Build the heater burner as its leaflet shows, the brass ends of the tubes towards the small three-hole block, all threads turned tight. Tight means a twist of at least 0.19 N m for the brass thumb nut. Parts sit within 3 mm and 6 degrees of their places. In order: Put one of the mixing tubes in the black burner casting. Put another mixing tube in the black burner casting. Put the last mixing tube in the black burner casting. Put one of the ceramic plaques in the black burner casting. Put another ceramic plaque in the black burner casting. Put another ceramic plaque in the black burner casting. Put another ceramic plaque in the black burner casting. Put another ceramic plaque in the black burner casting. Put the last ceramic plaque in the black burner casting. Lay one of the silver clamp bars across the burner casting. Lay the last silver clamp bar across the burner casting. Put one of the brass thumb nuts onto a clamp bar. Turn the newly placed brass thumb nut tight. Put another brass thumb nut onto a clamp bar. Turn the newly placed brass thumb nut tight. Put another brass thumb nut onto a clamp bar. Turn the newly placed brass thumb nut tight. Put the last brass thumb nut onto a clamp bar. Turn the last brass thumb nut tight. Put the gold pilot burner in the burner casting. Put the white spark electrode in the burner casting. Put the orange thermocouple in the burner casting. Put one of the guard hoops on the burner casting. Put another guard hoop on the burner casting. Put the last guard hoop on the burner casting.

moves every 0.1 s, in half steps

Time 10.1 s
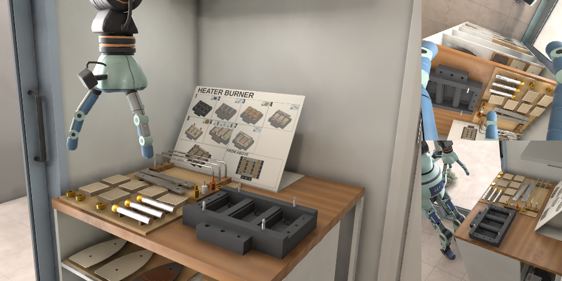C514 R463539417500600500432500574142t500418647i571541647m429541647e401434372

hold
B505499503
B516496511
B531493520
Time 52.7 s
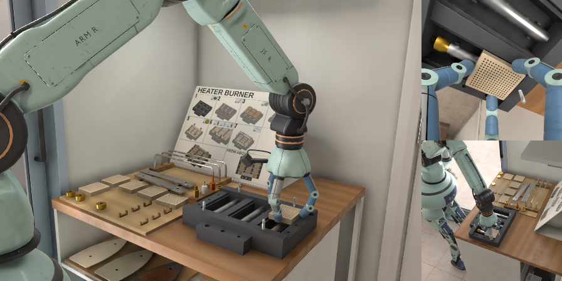C514 R545586453501600502559498581058t500465646i533519646m467519646e484468421

R502504504i491498498m510498498
R502502504i497499500m503500500
Rt500499500i501501500m499501500
Rt500497500i503502500m497502500
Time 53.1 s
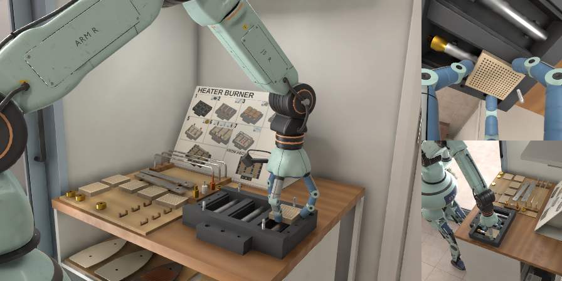C514 R545586453502600502559497581060t500465646i534519646m466519646e484469422

Rt500496500i503503500m497503500
hold
hold
Ri502502500m498502500
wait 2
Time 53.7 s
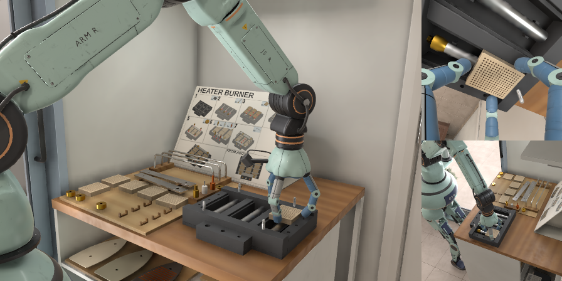C514 R545586453502600502559497581066t500461646i536521646m463521646e484469422

R492476504499494502500m498501501
R481452511499484502500t500499500i502502501m497502501
R456448526500466500500t500497500i501500500m500500501
R432462541498446499500t500496500m501499500
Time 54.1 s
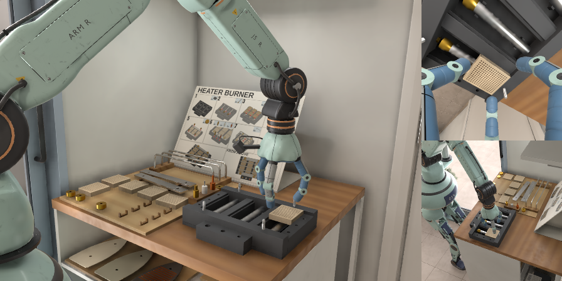C514 R538578457501600502542498591070t500460646i538522646m461523647e479463421

R419480551498434499500i500499500
R411494554498430499500
R407502556500428500500
R408504555499426502500
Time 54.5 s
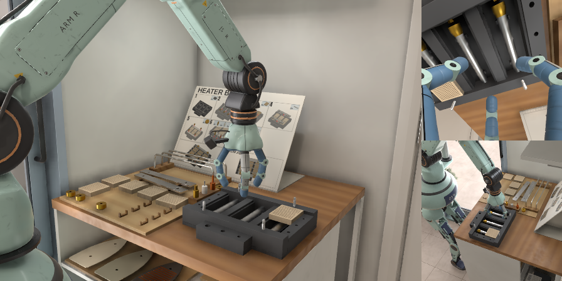C514 R519577469501600501490499599071t500457646i538522646m462522647e468458426

R411504554499428502500
R410504556500428500500
R408502558500426500500
R410502556500428500500
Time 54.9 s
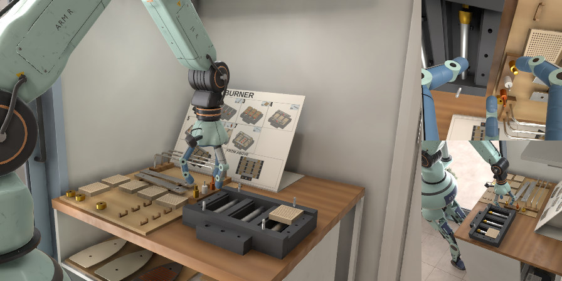C514 R499577482501600501439500579071t500457646i538522646m462522647e459455431

R411504554500428500500
R409506553499428502500
R408504555499428502500
R408504558500428500500
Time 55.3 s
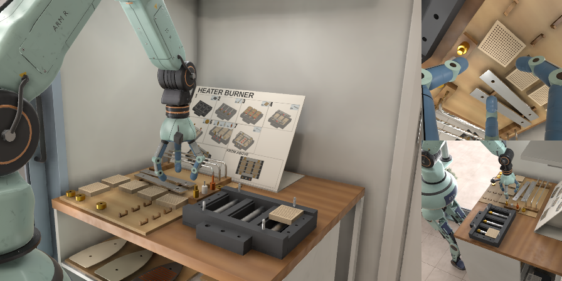C514 R479578494501600500406501535071t500457646i538522646m462522647e451455436

R410504556500428500500
R411504554500428500500
R411504554500428500500
R410504556500428503500
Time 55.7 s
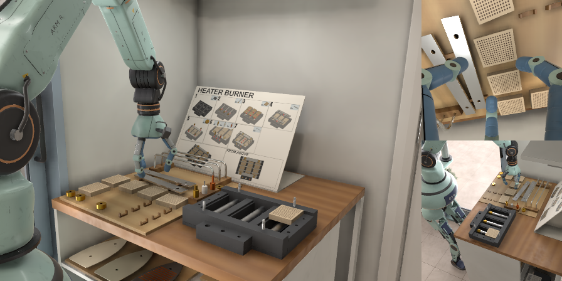C514 R459579506501600500402501481071t500457646i538522646m462522647e443458443

R411504554500428503500
R411504554500428500500
R415510553500432500500
R422516548502438501500
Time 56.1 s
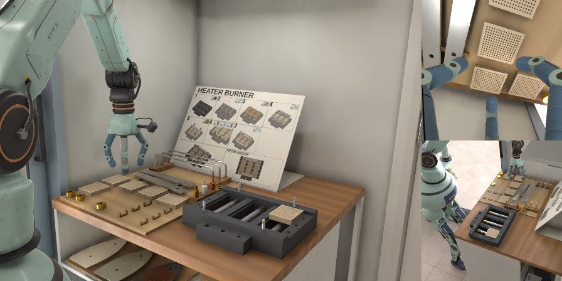C514 R440581518501600500425501433071t500457646i538522646m462522647e434462450

R443524534502454501500
R463528521500470503500
R483520512500486503500
hold
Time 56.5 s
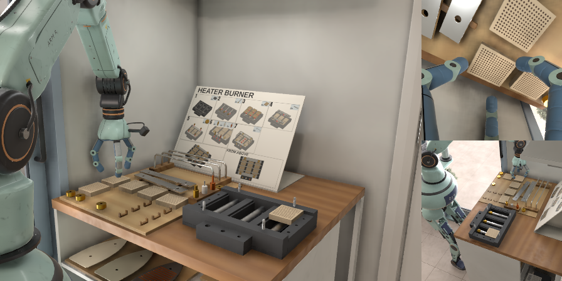C514 R433585522500600500440500420071t500457646i538522646m462522647e431467455

R500500500
hold
R500502500
R500514500
R500528500
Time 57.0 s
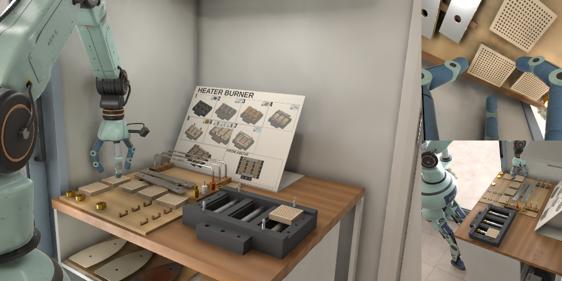C514 R433586522500600500439500420071t500457646i538522646m462522647e431468456

R500534500
R500530500
R500518500501500498500
hold
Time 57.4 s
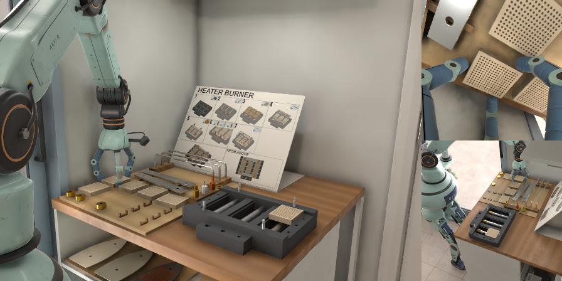C514 R433592522500600500439500421070t500457646i538522646m462522647e431471458

hold
Rt500504500i496498500m504498500
hold
Rt500504500i496498500m504498500
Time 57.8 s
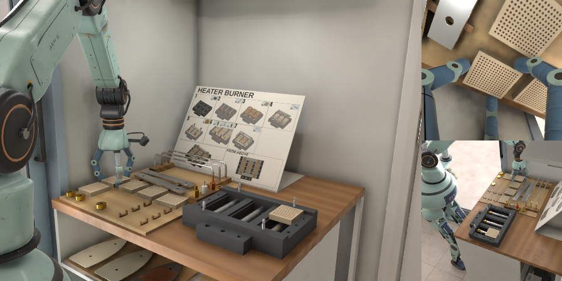C514 R433592522500600501439501420064t500461646i535520646m465520647e431471458

Rt500504500i496498500m504497500
Rt500501500i499499500m501499500
Rt500503500i495497499m506497499
Rt500507499i490494498m510495498
Rt500509498i488493497m512494497
Ri489494497
hold
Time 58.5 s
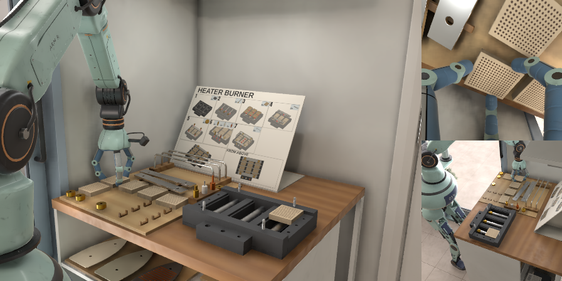C514 R433592522500600501439501420058t500464646i533518646m467518646e431471458

Rt500505499i489496497
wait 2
R508474496500506500500m512496497
R517448491500516500500
R539442477500536500500
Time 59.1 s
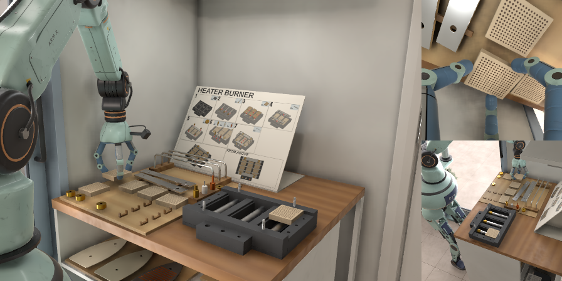C514 R436585521500600501433501426058t500464646i533518646m467518646e431467455

R560452463497554500500i488497498
R573468456497568500500
R579484455500572500500
R581490452500574500500i488497497
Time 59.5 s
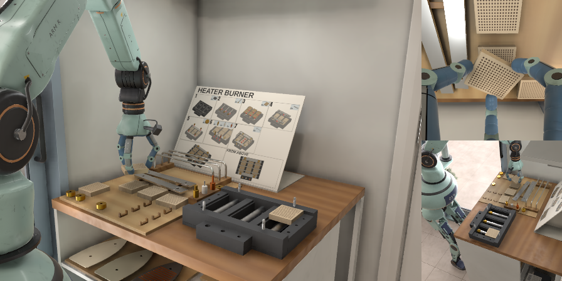C514 R452579511500600501405500468058t500464646i533518647m467518646e438460447

R580492451498574499500
R581492452498576499500
R580492454497574500500
R577492454497574500500m512497497
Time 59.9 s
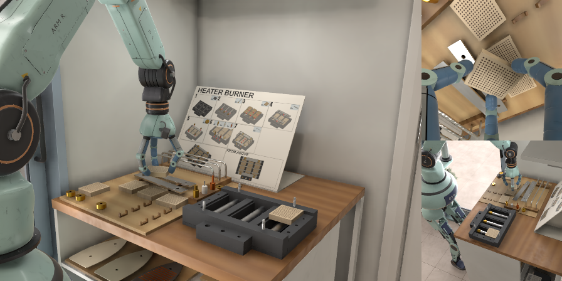C514 R469578500500600500403500525058t500464646i533519646m467518646e445457441

R580492454498574499500
R580492454498574499500m513497497
R578492452498574499500
R578492452498574499500
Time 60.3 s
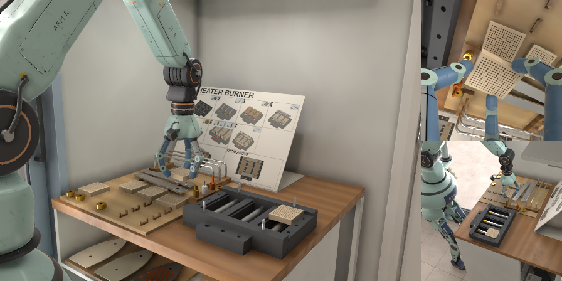C514 R487576490500600499431500573058t500464646i533519646m467519646e452455436

R581492452498574499500i487497497
R581492452498574499500
R577494454498572499500
R577494454500574497500t500504499
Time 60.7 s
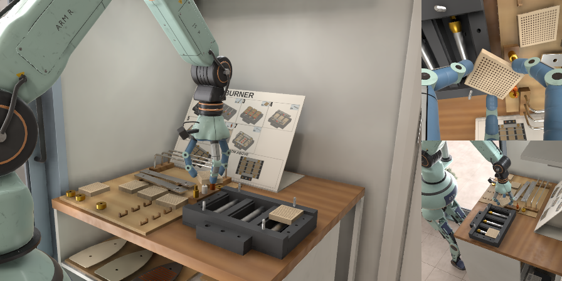C514 R504574480499600499481501598058t500465646i533519646m467519646e459456431

R581492452500576497500m512496497
R578492452500574500500
R577496454500572500500
R575510457498568499500
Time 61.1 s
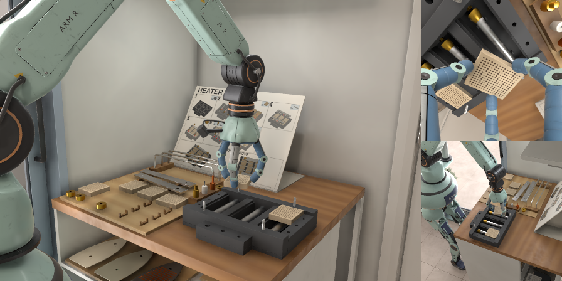C514 R521573469499600499536501593058t500465646i533519646m467519646e467457426

R567526461498562499500
R544538474498540499500
R521542486500520497500m513497497
R507528495t500503499
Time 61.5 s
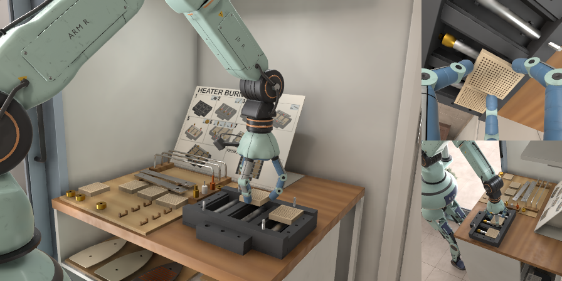C514 R529581464500600499559501580058t500465646i533519646m467519646e474463426

Ri487497497
R500500500500500500500
hold
Ri487498497
R500502500
R500512500501500498500
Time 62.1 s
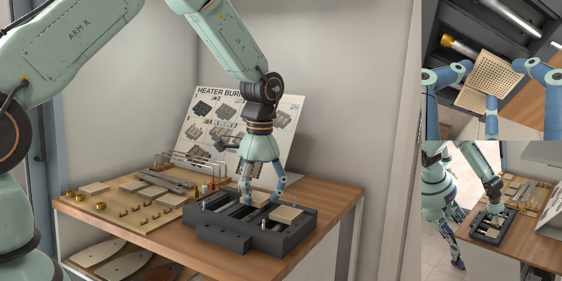C514 R530582464500600499560501580059t500464646i533519646m467519646e475463427

R498522499502500497500
R500522500
R500516503
R502508504
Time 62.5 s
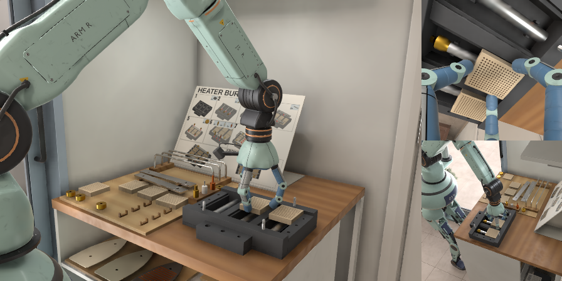C514 R530586464501600500560499580059t500464646i533519646m467519646e476465427

R502504504t500502500i490498498m510498498
R503502502t500501500i497500500m503499500
Rt500499500i501501500m499501500
Rt500497500i503502500m497502500
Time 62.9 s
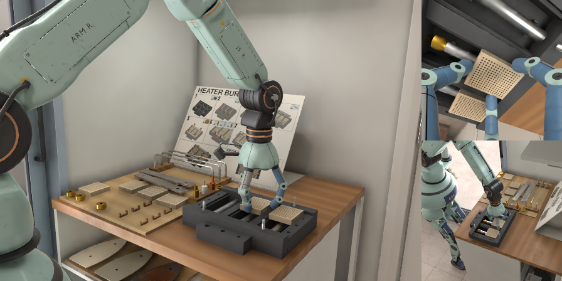C514 R530586465501600500559499580060t500464646i534519646m466519647e476465428

Rt500497500
Ri502502500
hold
R500502500i502502501
Ri502502501m499502500
Ri502503501m498502500
Rm499501500
hold
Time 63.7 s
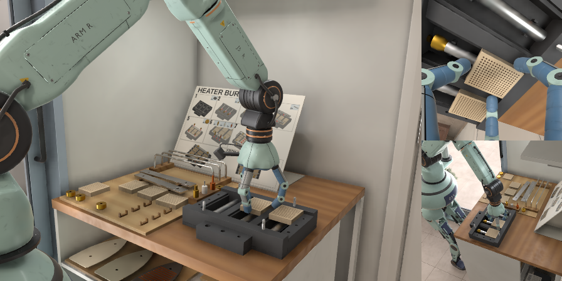C514 R530586465501600500559499580066t500461646i535520646m463522646e476465428

Ri503503501
R499500502500498500500m501499500
R486482504500488500500
R469462511500476500500t500498500i504503500m499500500
R443462521500456500500i500500499
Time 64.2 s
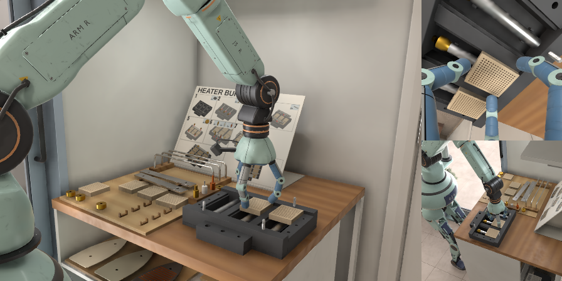C514 R527582466501600501552499585068t500460646i538523647m464521646e473462427

R421478529498436499500t500497500i499499499
R410490533497426500500
R409498535499426502500
R409500535499426502500i500499500
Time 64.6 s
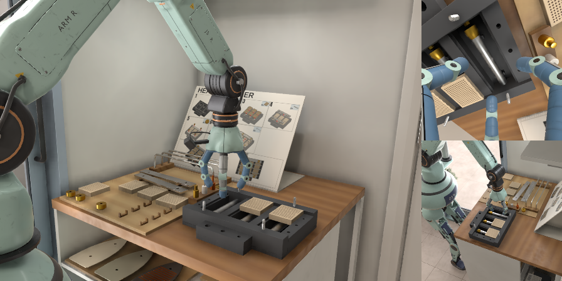C514 R509579473501600500503500600070t500458646i538522646m463521646e463456429

R407500534499424502500
R406500535500424500500
R407502534500426500500
R407500534499426502500
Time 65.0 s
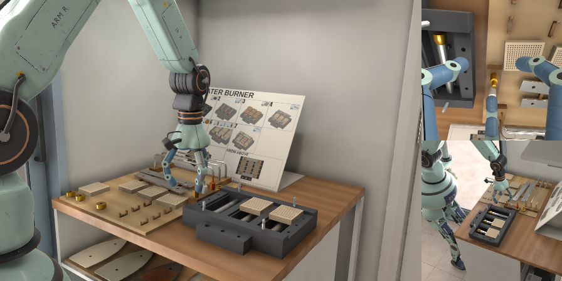C514 R488579481502600500448501585070t500458646i538522646m463521646e454453431

R407500534500426503500
R407502534500424503500
R410502533499426502500
R406500535500424500500
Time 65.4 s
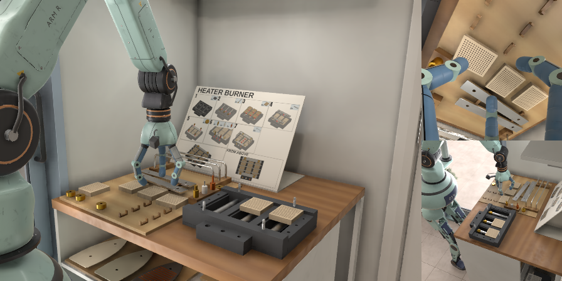C514 R468580488501600500410501543070t500458646i538522646m463521646e445452435

R407500534502426501500
R407500534500426503500
R410502533499426502500
R410502533500426500500
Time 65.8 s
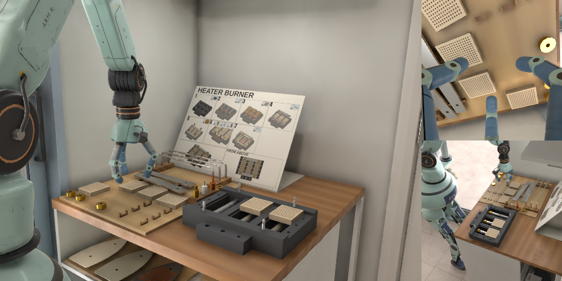C514 R448580496501600500401501488070t500458646i538522646m463521646e437452438

R407502534502426501500
R411506532500428503500
R418512529499434502500
R439522523502452501500
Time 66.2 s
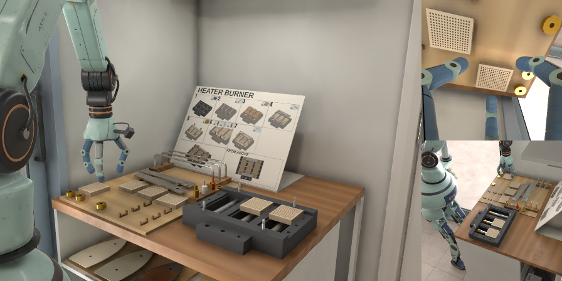C514 R429581503501600500421500439070t500458646i538522646m463521646e429455443

R459528516502468501500
R481518508502484501500
R494506501
hold
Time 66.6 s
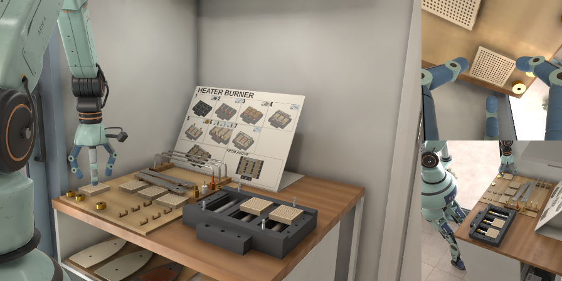C514 R423585505500600500432501427070t500458646i538522646m463521646e426458447

hold
R502516504499496502500
R503530505499492502500
R502536504
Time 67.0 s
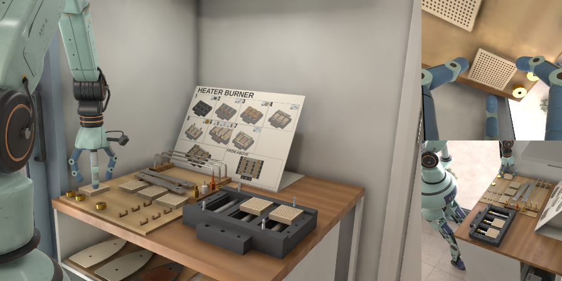C514 R423588505500600500434500425070t500458646i538522646m463521646e427460449

R500530503
R500518500
hold
hold
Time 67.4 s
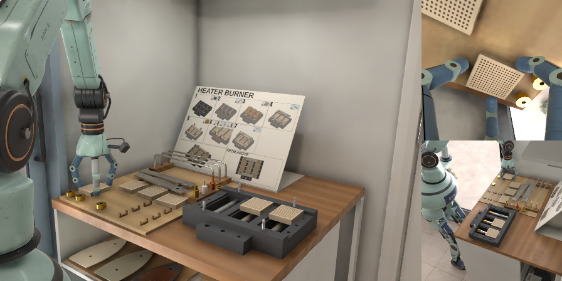C514 R423592506500600500434500425070t500458646i538522646m463521646e427462451

Rt500504500i496498500m504498500
hold
Rt500504500m504498500
Rt500504500i496498500m504498500
Rt500501500i499499500m501499500
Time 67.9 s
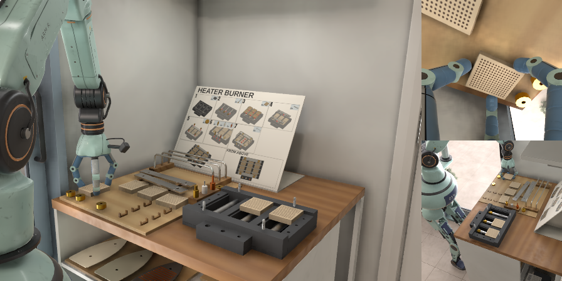C514 R423592505500600500434500425062t500463646i535520646m466520647e427462451

Rt500503500i494497499m506497499
Rt500506499i490495498m510495498
Rt500507498i489494497m512494497
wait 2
R504474498500502500500i490496498
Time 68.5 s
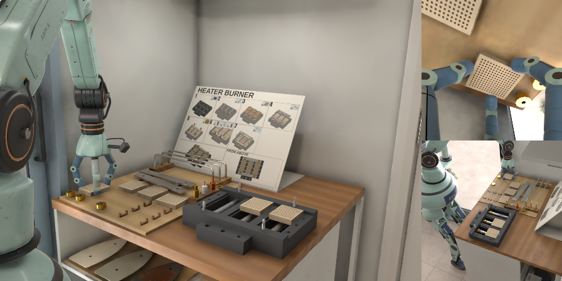C514 R423592506500600500434500425058t500465646i533517646m467518646e427462451

R510446497500510500500i490497498
R527434491500528500500
R548438484498548499500i490498498m511494497
R563460478498562499500
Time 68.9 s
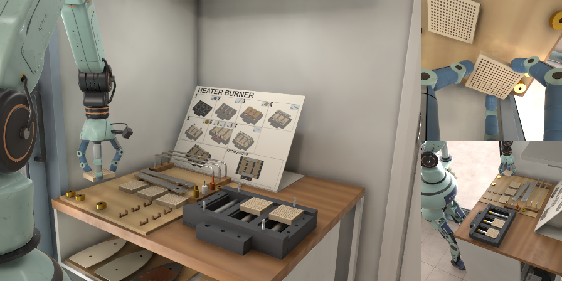C514 R429580504500600500420500440058t500465645i533517646m467518646e429455443

R573480476500570500500
R574494477500572500500
R575498476498574499500
R575500476498574499500
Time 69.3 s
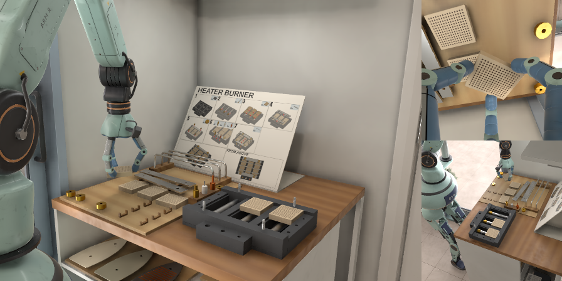C514 R445577498500600500401500490058t500465645i533518646m467518646e436452438

R577498477500574500500
R577498477500576500500
R575500476498576499500i489498498m512495497
R574500477498572499500
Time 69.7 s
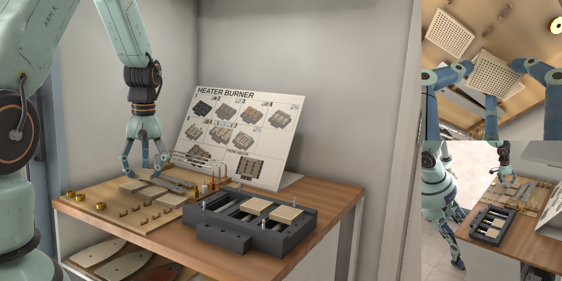C514 R462577493500600500411500545057t500465645i533518646m467518646e443452436

R574500477498572499500
R574498477498574499500
R575498476500576500500
R575500476501574498500
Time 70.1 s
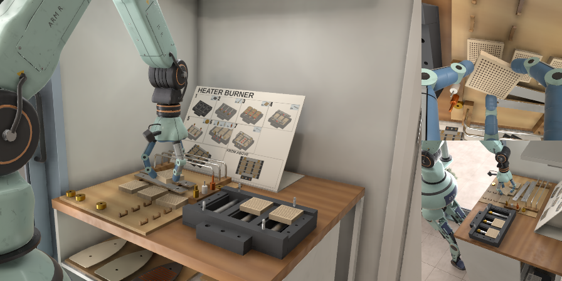C514 R478577488499600500449500586057t500465645i533518646m467518646e449453433

R575500476500572497500
R575500476498574499500
R574500477498574499500
R574500477500574497500
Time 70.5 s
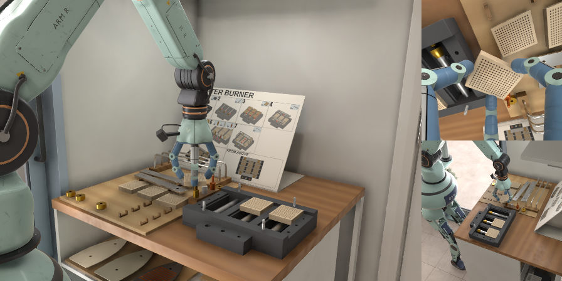C514 R495577482500600499502501600057t500465645i533518646m467518646e457455432

R574500477501572498500
R571504477500570500500i489499498
R567510479500566500500
R550520486500550497500t500504500
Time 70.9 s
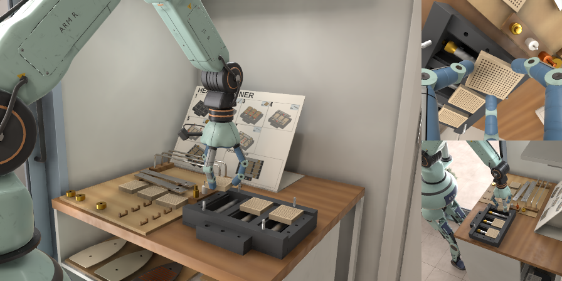C514 R510578477500600500552500585058t500465645i533519646m466518646e464458431

R534526489500534497500
R515518494500516500500
R504506498t500504499
Rm513496497
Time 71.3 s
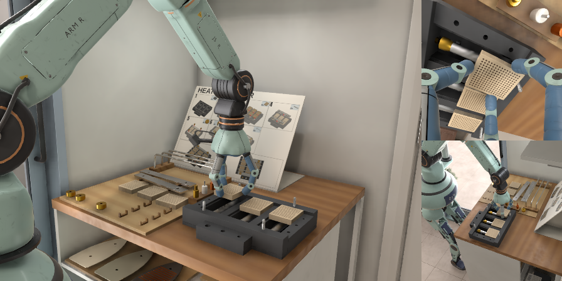C514 R514582476500600499565500576058t500465646i533519646m466518646e467461431

hold
R499502502500498497500
R497512500500494497500
R495522496501490498500t500503499
